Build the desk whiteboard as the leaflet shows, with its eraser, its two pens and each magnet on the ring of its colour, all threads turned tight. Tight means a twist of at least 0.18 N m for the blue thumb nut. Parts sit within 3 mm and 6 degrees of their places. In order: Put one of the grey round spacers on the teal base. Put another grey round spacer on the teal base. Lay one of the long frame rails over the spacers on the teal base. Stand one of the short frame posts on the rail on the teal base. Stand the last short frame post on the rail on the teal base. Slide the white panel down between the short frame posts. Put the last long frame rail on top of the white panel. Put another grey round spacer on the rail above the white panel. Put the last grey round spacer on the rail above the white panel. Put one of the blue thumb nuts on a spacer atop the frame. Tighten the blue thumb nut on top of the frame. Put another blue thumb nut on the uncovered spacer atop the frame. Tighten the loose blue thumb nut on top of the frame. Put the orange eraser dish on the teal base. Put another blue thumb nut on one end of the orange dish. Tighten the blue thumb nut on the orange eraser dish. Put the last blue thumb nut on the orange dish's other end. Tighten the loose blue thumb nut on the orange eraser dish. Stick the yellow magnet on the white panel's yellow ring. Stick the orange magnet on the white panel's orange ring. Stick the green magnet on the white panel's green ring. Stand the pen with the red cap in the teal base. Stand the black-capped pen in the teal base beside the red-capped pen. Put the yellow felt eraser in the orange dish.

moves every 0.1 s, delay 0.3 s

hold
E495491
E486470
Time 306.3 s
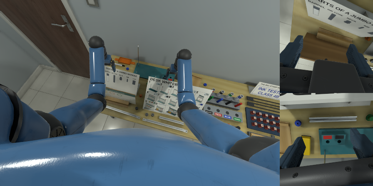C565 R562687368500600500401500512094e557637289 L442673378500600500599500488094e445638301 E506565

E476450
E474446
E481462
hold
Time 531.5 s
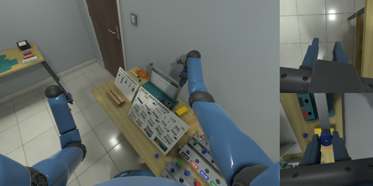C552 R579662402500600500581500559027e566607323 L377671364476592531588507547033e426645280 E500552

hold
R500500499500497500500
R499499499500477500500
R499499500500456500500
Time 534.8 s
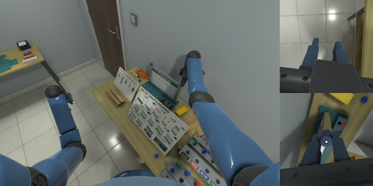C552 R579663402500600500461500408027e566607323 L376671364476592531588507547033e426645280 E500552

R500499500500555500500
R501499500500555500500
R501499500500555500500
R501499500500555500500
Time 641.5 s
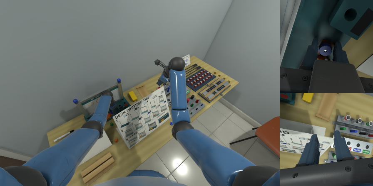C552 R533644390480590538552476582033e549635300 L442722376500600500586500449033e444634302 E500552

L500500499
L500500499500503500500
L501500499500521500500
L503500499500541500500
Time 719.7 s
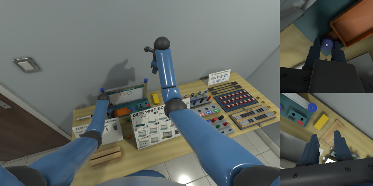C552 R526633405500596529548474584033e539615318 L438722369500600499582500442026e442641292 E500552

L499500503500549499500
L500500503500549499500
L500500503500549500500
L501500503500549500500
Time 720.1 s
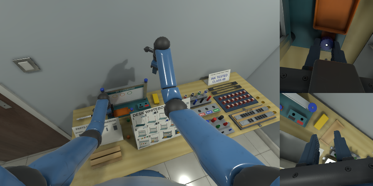C552 R526633405500596530548474584033e539615318 L437722370500600500521500402026e442640293 E500552

L501500503500545500500
L501499502500528500500
L500499502500510500500
hold
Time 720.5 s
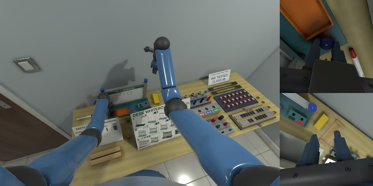C552 R526633405500596530548474584033e539615318 L438722371500600500450500414026e442639295 E500552

hold
L500499501500500500510
L500499501500500500507
hold
hold
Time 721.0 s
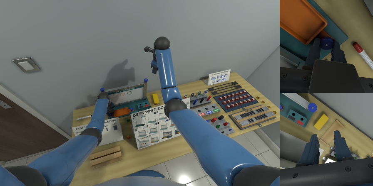C552 R526633405500596530548474584033e539615318 L438722371500600500436500423026e442639295 E500552

L500500500500496500500
L499500499500478500500
L499500497500460500500
L499500496500453500500
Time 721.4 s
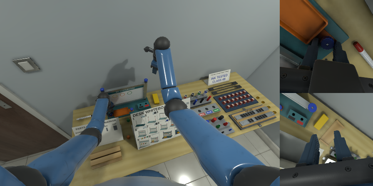C552 R526633405500596529548474584033e539615318 L438722371500600500436500423033e442639295 E500552

L499500496500451500500
L500500497499451500500
L501499497499451500500
L502499497500451500500
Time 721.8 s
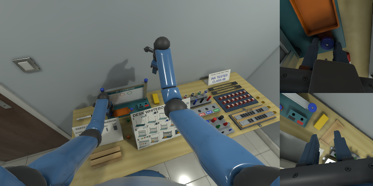C552 R526633405500596529548474584033e539615318 L437722370500600500489500401033e442640294 E500552

L502500497500451501500
L502500498500451500500
L502499498500455500484
L501500499500472500500
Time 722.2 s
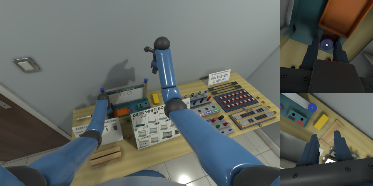C552 R526633405500596529548474584033e539614318 L438722369500600500560500420033e442640292 E500552

L501500500500490500500
hold
hold
hold
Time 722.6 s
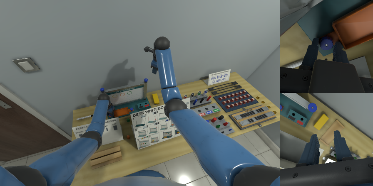C552 R526633405500596529548474584033e539615318 L438722369500600500592500461033e442641292 E500552

L500499499500503500500
L499499500500517500500
L498499500500532500500
L498499501500539500500
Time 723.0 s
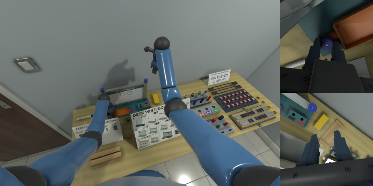C552 R526633405500596529548474584033e539615318 L439722368500600500592500461027e443641292 E500552

L498499501500538500500
L499499501500524500500
hold
hold
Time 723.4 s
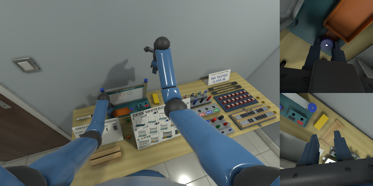C552 R526633405500596529548474584033e539615318 L438722369500600500564500423027e442641292 E500552

hold
L500499500500508500500
L499499500500515500500
L499499501500518500500
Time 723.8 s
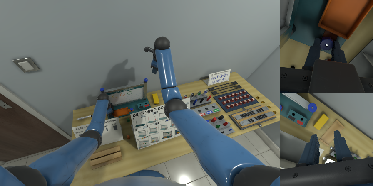C552 R526633405500596529548474584033e539615318 L438722369500600500553500415027e442641292 E500552

L499499501500518500500
L499499501500518500500
L499499501500518500500
L499499501500519500500
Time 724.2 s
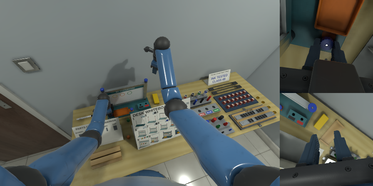C552 R526633405500596529548474584033e539615318 L438722369500600500533500406027e442640293 E500552

L500500500500500500500
hold
hold
hold
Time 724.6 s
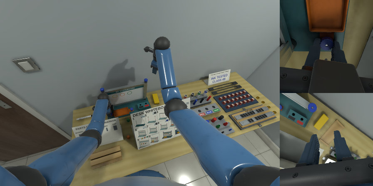C552 R526633405500596529548474584033e539615318 L437722370500600500511500401027e442640293 E500552

hold
L500500500500501500500
L500500500500509500500
L499500501500518500500
L499500501500522500500
L500500501500521500500
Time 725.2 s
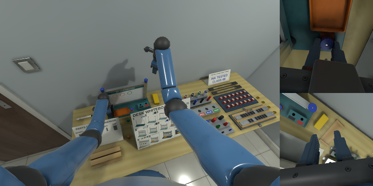C552 R526633405500596529548474584033e539615318 L438722370500600500517500401026e442640293 E500552

L500500501500514500500
hold
L500500500501503500500
hold
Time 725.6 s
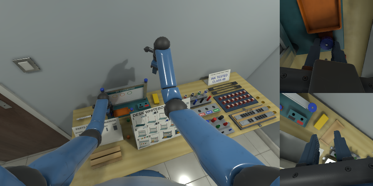C552 R526633405500596529548474584033e539615318 L437722370500600500490500400027e442640294 E500552

hold
hold
hold
hold
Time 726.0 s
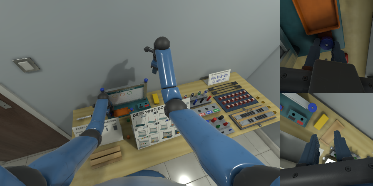C552 R526633405500596529548474584033e539615318 L437722370500600500486500401027e442640294 E500552

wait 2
L501500501500508500500
L501500501500515500500
L500500501500519500500
L500500501500518500500
L500500501500514500500
L500500501500509500500
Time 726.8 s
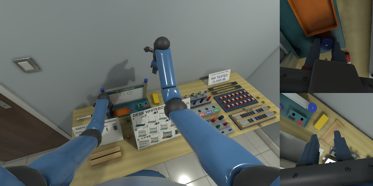C552 R526633405500596530548474584033e539615318 L438722370500600500476500403027e442640294 E500552

L500500500500507500500
L500500500501507500500
L501500500500507500500
L501500500500508500500
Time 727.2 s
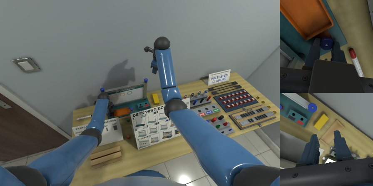C552 R526633405500596529548474584033e539615318 L438722371500600500457500410026e442639295 E500552

L501500501500513500500
L500500500500499500500
hold
hold
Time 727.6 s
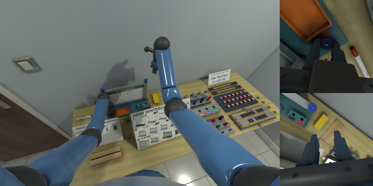C552 R526633405500596529548474584033e539615318 L438722371500600500450500414026e442639294 E500552

hold
hold
L500499501500508500500
L500499501500517500500
L500499502500523500500
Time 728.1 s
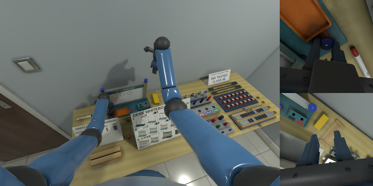C552 R526633405500596529548474584033e539615318 L438722371500600500450500414026e442639294 E500552

L500499501500522500500
L501499501500514500500
hold
L500499500
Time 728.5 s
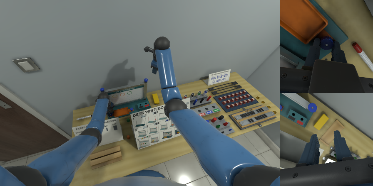C552 R526633405500596529548474584033e539614318 L438722371500600500434500425027e442639295 E500552

hold
hold
hold
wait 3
L500498500501501500510
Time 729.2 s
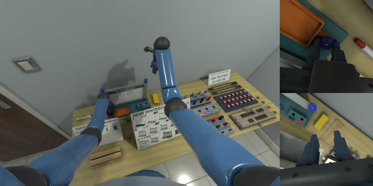C552 R526633405500596529548474584033e539615318 L438722371500600500426500433027e442639295 E500552

L500498500501501500506
hold
hold
hold
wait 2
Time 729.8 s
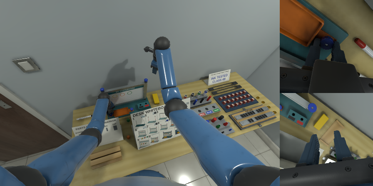C552 R526633405500596529548474584033e539614318 L438722371500600500426500433027e442639294 E500552

hold
hold
hold
hold
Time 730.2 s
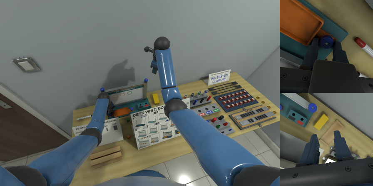C552 R526633405500596529548474584033e539615318 L438722371500600501425500434033e442639295 E500552

hold
hold
L500501499
hold
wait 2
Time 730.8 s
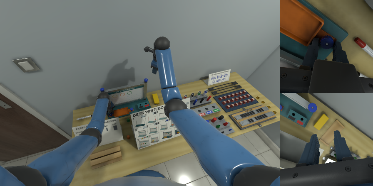C552 R526633405500596529548474584033e539615318 L438722371500600501425500434033e442639295 E500552

L499499499500480500500
L499499498500461500500
L501500497500455499500
L503500497500454499500
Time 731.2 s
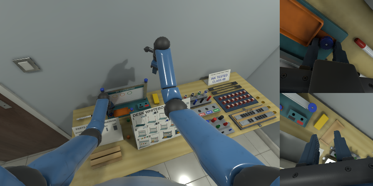C552 R526633405500596529548474584033e539615318 L438722371500600501428500431033e442639294 E500552

L503500498500454500500
L503499499500458500485
L502499499500474500500
L501500500500490500500
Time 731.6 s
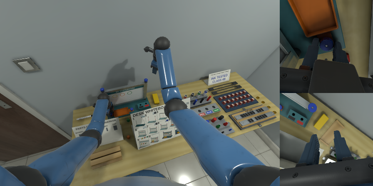C552 R526633405500596529548474584033e539615318 L438722370500600501489501401033e442640293 E500552

L500500500
hold
hold
hold
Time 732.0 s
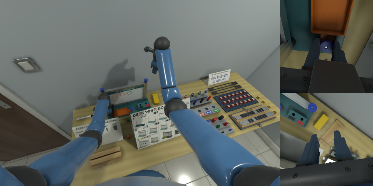C552 R526633405500596529548474584033e539615318 L439722370500600501521501402027e443640293 E500552

hold
L500500500499506500500
L500499500500511500500
L500499500500508500500
L500499500500503500500
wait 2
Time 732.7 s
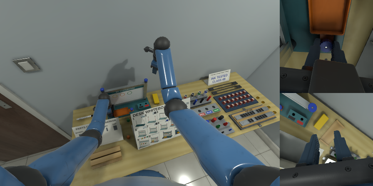C552 R526633405500596529548474584033e539615318 L439722370500600500513500401027e443640293 E500552

hold
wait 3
L500499500500505500500
L500499500500509500500
L500499500500507500500
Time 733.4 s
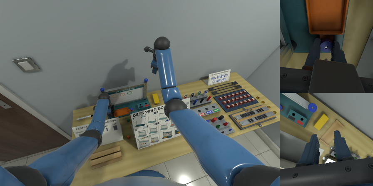C552 R526633405500596529548474584033e539615318 L439722370500600500511500401026e443640293 E500552

hold
hold
L500499500500502500510
L500499500500502500507
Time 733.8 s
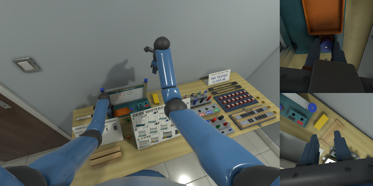C552 R526633405500596529548474584033e539615318 L439722370500600500504500400026e443640293 E500552

hold
hold
hold
hold
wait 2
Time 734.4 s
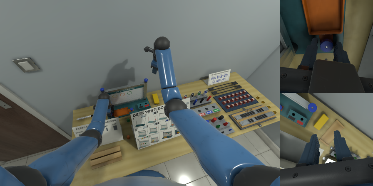C552 R526633405500596529548474584033e539615318 L439722370500600500503500400036e443640293 E500552

hold
hold
hold
L500500499
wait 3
L500486500
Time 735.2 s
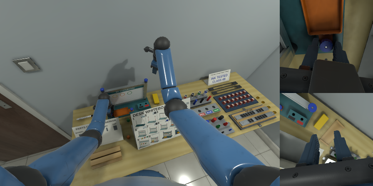C552 R526633405500596529548474584033e539615318 L439722370500600500502500400033e443640293 E500552

L500473500
L500470499500499500500
L500475496500497500507
L499482493499494500500
L498488490498490499500
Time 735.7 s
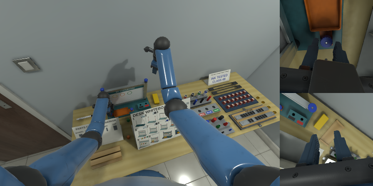C552 R526633405500596529548474584033e539615318 L439716370500600500502500400033e443641291 E500552

L497492487497486498500
L496493485497483498500
L496495486497482498500
L496496487497482498500
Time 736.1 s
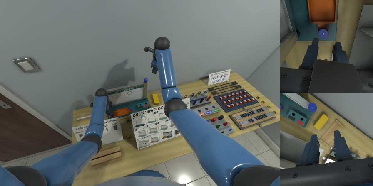C552 R526633405500596529548474584033e539615318 L438708367501600499512499401034e442643288 E500552

L495496489498482498500
L495497489498481498500
L495497490497481498500
L495496492497482498500
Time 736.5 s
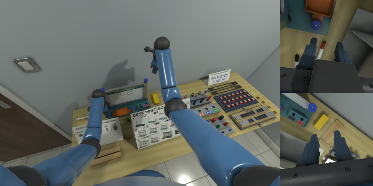C552 R526633405500596529548474584033e539615318 L437705361504600496538494408040e441645284 E500552

L496496493498482497500
L496496494498481497500
L495496495498482497500
L494496496498482497500
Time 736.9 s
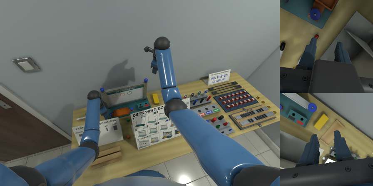C552 R526633405500596529548474584033e539615318 L434704357509599494562490422040e440646281 E500552

L494496496498482497500
L494495497497482497500
L495495498497481497500
L494495499498481497500
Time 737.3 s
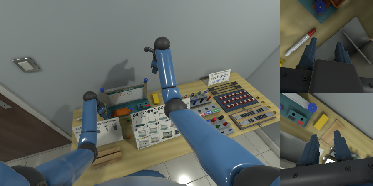C552 R526633405500596529548474584033e539615318 L432702355516599494581484443040e438647279 E500552

L494495499498482496500
L493495500498482496500
L493494501498482496500
L493494501498482496500
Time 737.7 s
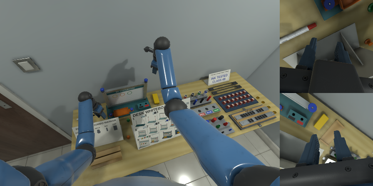C552 R526633405500596529548474584033e539615318 L430700354521598496592479466040e436647279 E500552

L493494502498482496500
L492493502497482495500
L491493503497482495500
L491493503498482495500
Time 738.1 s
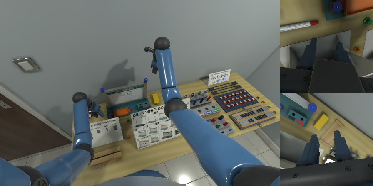C552 R526633405500596529548474584033e539615318 L427698354528596500596472496040e434647278 E500552

L490493503498483495500
L490493503498483494500
L490493504498482494500
L489493504498482494500
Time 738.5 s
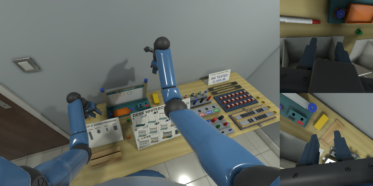C552 R526633405500596529548474584033e539615318 L423695355535594505591465524040e432647278 E500552

L488492504498483493500
L488492504498483493500
L487493505498483493500
L486494504498483493500
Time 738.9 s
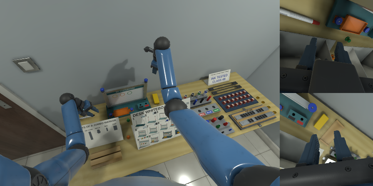C552 R526633405500596529548474584033e539615318 L418692357541591512577459548040e429646278 E500552

L486494503498483493500
L486494503498483492500
L485495503498483492500
L484496502498483492500
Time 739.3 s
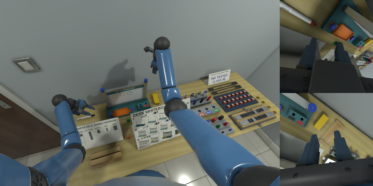C552 R526633405500596529548474584033e539615318 L412689359546586521557453568040e425646278 E500552

L484497500498484491500
L484499499498484491500
L483501498498483491500
L483502497498484491500
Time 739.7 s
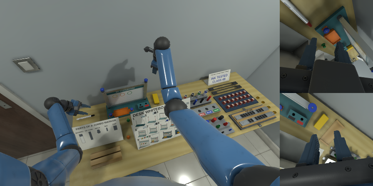C552 R526633405500596529548474584033e539615318 L406687360550581531531450581040e422645277 E500552

L484503496498484491500
L484505495497484491500
L483508493497484491500
L483509491497484491500
